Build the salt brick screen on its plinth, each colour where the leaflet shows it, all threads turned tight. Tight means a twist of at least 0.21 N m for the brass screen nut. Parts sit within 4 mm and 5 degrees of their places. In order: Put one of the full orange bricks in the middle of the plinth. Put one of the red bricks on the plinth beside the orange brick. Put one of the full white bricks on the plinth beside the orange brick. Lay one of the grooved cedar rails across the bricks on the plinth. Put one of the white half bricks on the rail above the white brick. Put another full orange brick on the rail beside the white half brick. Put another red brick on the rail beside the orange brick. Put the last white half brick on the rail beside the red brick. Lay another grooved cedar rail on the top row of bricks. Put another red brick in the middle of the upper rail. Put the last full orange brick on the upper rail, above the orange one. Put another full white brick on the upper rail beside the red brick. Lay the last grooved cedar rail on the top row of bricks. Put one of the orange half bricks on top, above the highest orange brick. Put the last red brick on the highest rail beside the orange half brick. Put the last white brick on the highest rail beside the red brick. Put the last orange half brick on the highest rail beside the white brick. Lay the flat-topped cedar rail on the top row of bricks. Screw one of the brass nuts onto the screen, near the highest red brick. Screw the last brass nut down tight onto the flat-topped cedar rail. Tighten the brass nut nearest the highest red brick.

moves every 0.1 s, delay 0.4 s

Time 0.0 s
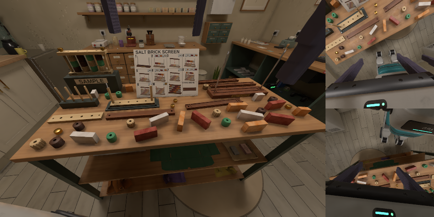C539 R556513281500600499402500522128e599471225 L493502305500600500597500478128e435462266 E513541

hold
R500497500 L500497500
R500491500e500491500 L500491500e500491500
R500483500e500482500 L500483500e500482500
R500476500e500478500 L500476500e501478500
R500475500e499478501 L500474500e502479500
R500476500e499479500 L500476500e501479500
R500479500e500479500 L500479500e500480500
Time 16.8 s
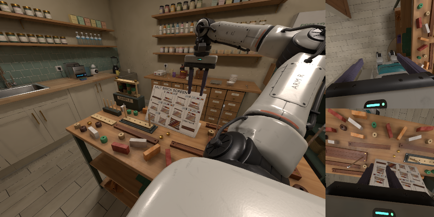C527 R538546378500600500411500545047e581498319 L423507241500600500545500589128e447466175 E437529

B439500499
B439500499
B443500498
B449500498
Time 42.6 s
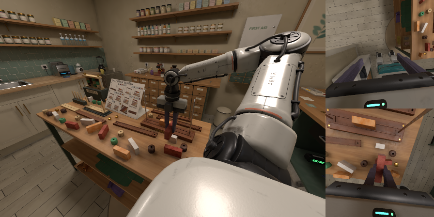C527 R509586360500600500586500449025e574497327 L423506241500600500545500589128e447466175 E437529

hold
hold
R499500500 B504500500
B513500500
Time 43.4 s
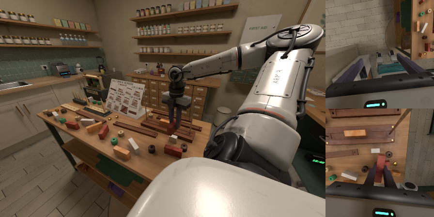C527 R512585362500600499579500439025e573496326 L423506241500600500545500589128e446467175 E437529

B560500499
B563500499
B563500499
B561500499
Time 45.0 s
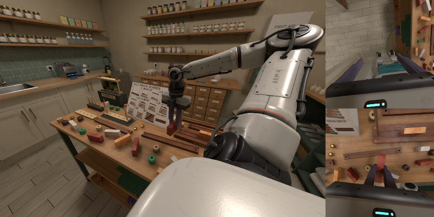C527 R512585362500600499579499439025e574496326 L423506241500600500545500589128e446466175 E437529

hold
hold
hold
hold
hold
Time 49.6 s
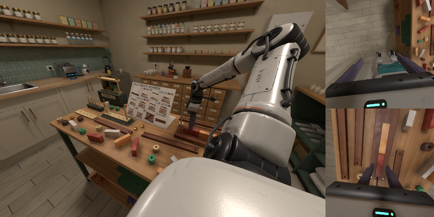C527 R542598385500600500458500409047e570493326 L423506241500600500545500589128e447466175 E437529

R484493481500468500500
R484499481499468500500
R484501480499469500500
R484502480499469500500
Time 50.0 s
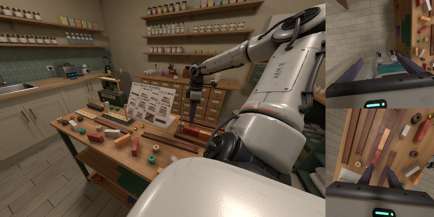C527 R537583378500600500492500400047e574489319 L423506241500600500545500589128e447466175 E437529

R484501480500469500500
R483501481500469501500e508509501
R484501481499469501500e508510502
R484502480499469500500e506509503
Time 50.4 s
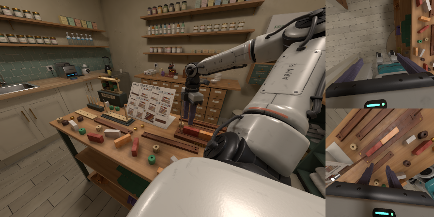C527 R530583370501600499539499408047e577491317 L423506241500600500545500589128e447466175 E437529

R484502480500469500500
R484501480500468500500
R484501481500468500500
R483501481499469500500
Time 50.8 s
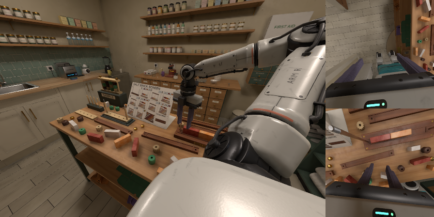C527 R523584361500600499577499436047e579494317 L423506241500600500545500589128e447466175 E437529

R484501481499469500500
R484501480500469500500
R484501480500469501500
R484501480499469501500
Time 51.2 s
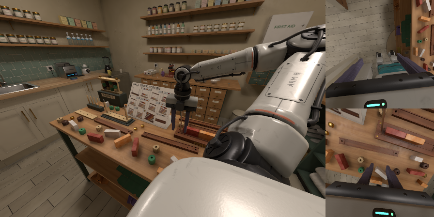C527 R515584351501600499599499486047e580498320 L423506241500600500545500589128e447466175 E437529

R485501482499470500500
R486501483500472500500
R488501485500477500500
R491501488500483500500
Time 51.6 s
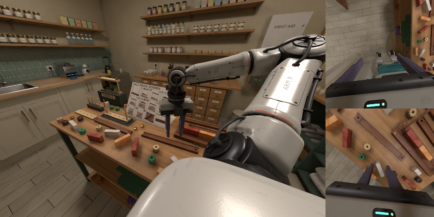C527 R509584344500600500596500527047e580502325 L423506241500600500545500589128e447466175 E437529

R495501494499491500500e498507507
R498500499499497500500e500505504
R500500500e501502501
hold
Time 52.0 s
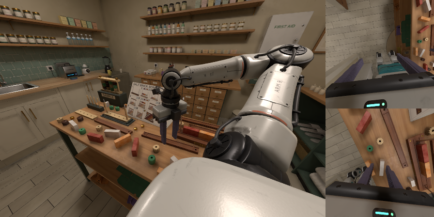C527 R503585337501600500579499561047e577506330 L423506241500600500545500589128e447466175 E437529

hold
hold
R500500500
hold
R500500499
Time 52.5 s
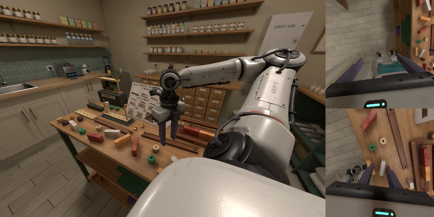C527 R503585337501600499579500562047e577507331 L423506241500600500545500589128e447466175 E437529

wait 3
B495500500
B483500501
B469500501
R503499499 B463500501
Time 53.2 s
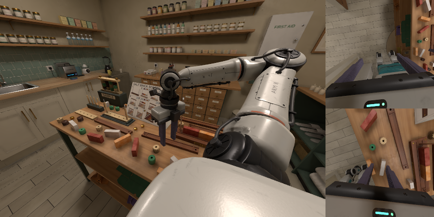C527 R503585336501600499579500562047e577507331 L423506241500600500545500589128e447466175 E437529

B468500501
B483500501
hold
hold
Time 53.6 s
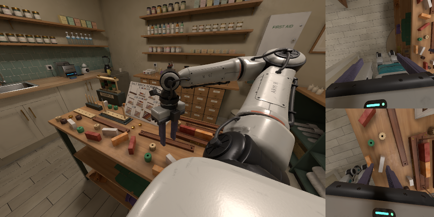C527 R503585337501600499579500562047e577507331 L423506241500600500545500589128e446467175 E437529

R499500500500500500500
hold
hold
hold
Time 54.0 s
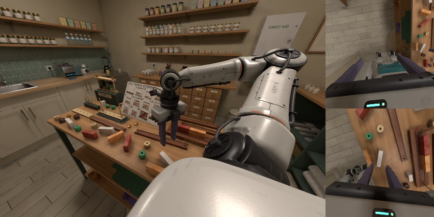C527 R503585337501600499579500562047e578507330 L423506241500600500545500589128e447466175 E437529

R499510501
R500520501
R500530500
R500535500
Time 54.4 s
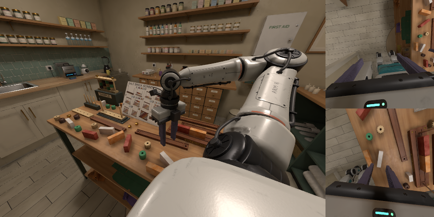C527 R503585336500600499579500561047e577507330 L423506241500600500545500589128e447466175 E437529

R500532500
R500524500
R500513500
R500504500
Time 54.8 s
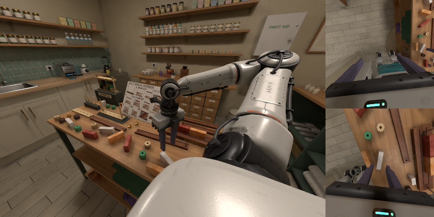C527 R503597337501600499579500561047e575509333 L423506241500600500545500589128e447466175 E437529

hold
hold
hold
hold
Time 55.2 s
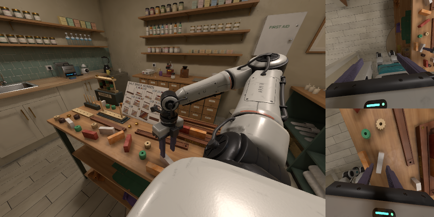C527 R503604337501600499579500561047e574510335 L423506241500600500545500589128e447466175 E437529

hold
R499500501
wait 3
R500511499
R501523499
R500530500
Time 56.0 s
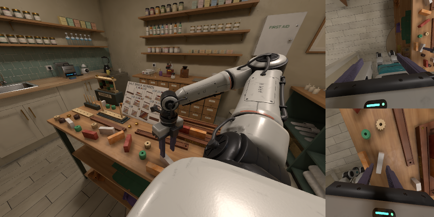C527 R503603337500600499579500561047e574510335 L423506241500600500545500589128e447466175 E437529

R500531500
R500527500
R500520500
R500510500
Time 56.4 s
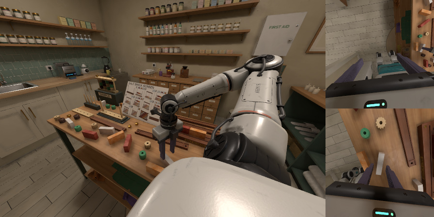C527 R503612337501600499579500561047e571513338 L423506241500600500545500589128e447466175 E437529

R500503500
R500500500
R500500500500500500460
R500500500500500500460
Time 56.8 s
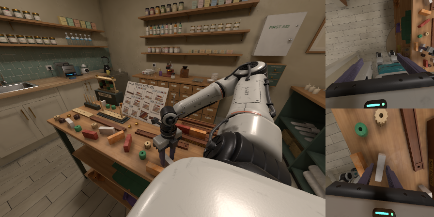C527 R503621337501600499579500561047e569517341 L423506241500600500545500589128e447466175 E437529

R500500500500500500460
hold
hold
R500500500500500500474
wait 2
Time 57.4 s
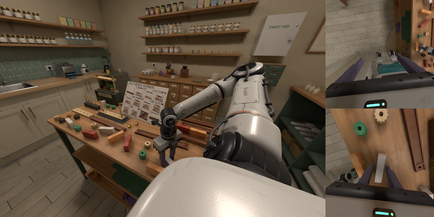C527 R503621337501600499579500561026e569517341 L423506241500600500545500589128e447466175 E437529

R500488500
R500475500
R500462501
R503456502
R515463510500497500500
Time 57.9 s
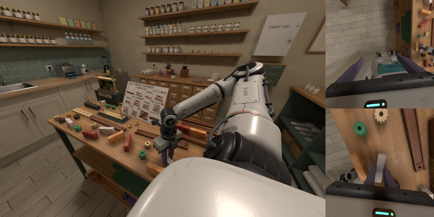C527 R503617337501600499579500561025e569516341 L423506241500600500545500589128e447466175 E437529

R528476519500493500500
R537486526500492500500e523485467
R540492529500491500500
R542495529500491499500
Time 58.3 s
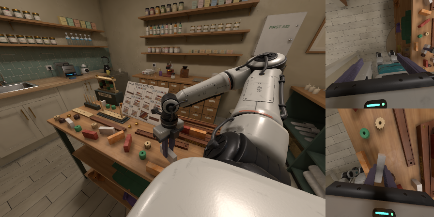C527 R506603339500600500578500563025e575507332 L423506241500600500545500589128e447466175 E437529

R542495529501491499500
R542495529501490499500
R542495529500490499500
R541495529500490499500
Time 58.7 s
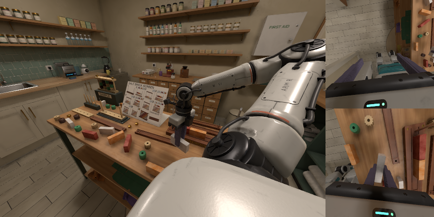C527 R525598352500600499568501573025e584502319 L423506241500600500545500589128e447466175 E437529

R541495528501490499500
R540495527501491499500
R537495526500492500500e506510499
R530496521500493500500
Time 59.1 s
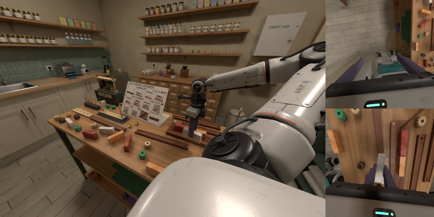C527 R541597363500600499558501582025e589503313 L423506241500600500545500589128e447466175 E437529

R522497516500495499500
R512498509501497499500
hold
hold
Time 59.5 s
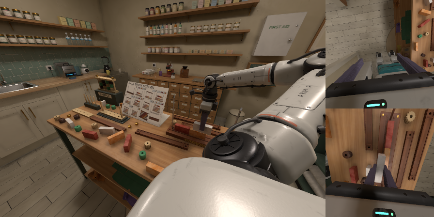C527 R556595374499600499547502588025e592507312 L423506241500600500545500589128e447466175 E437529

hold
B499500500
B491500500
B476500500
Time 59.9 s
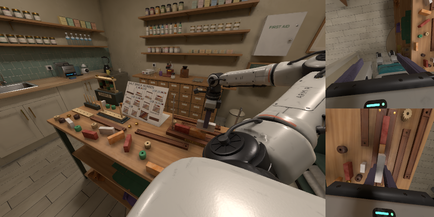C527 R560595377500600499545501589025e592507312 L423506241500600500545500589128e447466175 E437529

B464500499
B462500499
B472500500
B488500500
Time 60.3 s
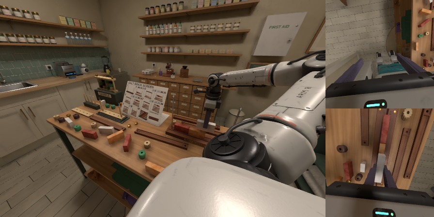C527 R560595376501600499545501589025e591507313 L423507241501600499545500589128e446466176 E437529

hold
hold
hold
R502498499
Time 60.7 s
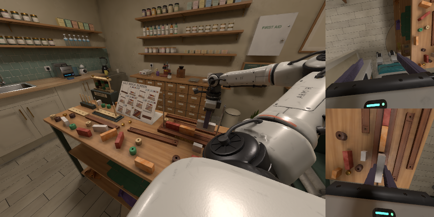C527 R559595377499600500545500589025e591507312 L423506241499600500545500589128e446467175 E437529

hold
hold
hold
hold
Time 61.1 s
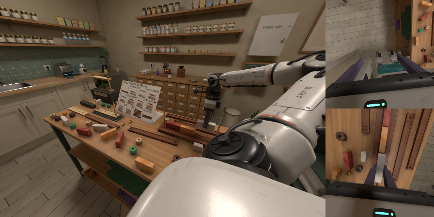C527 R560595377500600499545500589025e591507312 L423506241500600500545500589128e446466175 E437529

R501508499
R502516498500501500500
R501519499
R500518500
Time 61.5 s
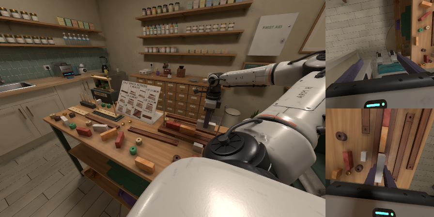C527 R560595377500600500545500589025e592507312 L423506241500600500545500589128e447466175 E437529

R499520500
R499522500
R499520501
R499515501
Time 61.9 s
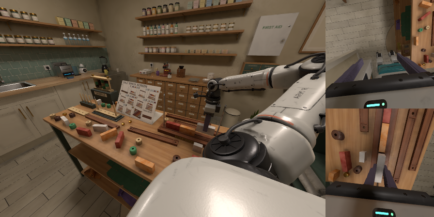C527 R560603376500600499546501589025e592509313 L423506241500600500545500589128e447466175 E437529

R499510500
R500507500
hold
R500501500
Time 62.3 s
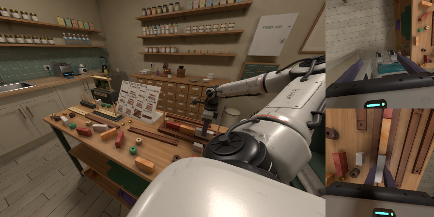C527 R560612376500600499546501589025e591511317 L423506241500600500545500589128e447466175 E437529

hold
hold
R500501500500500500533
hold
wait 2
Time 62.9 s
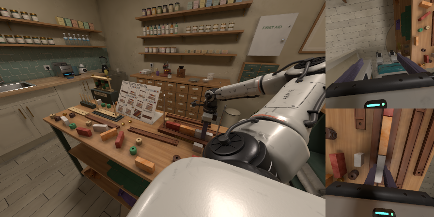C527 R560613377500600499546500589025e590512318 L423506241500600500545500589128e447466175 E437529

hold
hold
R500493500
R500480500
R500469505e502495493
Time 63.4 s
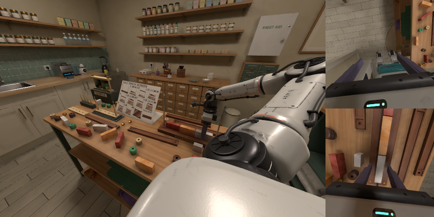C527 R560614377500600499546500589058e590512318 L423506241500600500545500589128e447466175 E437529

R500461514e500497498
R500463526
R501470539500499500500
R500476547
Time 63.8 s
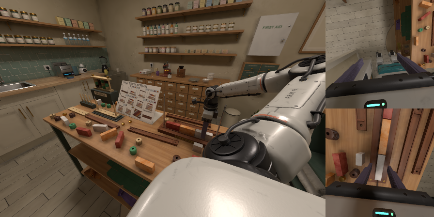C527 R560606377500600500546500589058e591510316 L423506241500600500545500589128e447466175 E437529

R501478548
R501481542
R501485533
R501490522
